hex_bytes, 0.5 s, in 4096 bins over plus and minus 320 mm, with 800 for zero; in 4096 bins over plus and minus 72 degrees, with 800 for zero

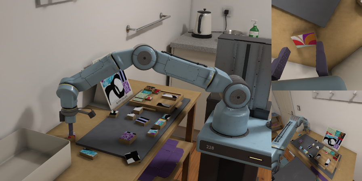R -253 704 1263, 1 100 0, 21 0 -98, 57. Camera 757, 1 37 93, 100 -3 0

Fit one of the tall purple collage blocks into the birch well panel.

8038018347F57F07FF320
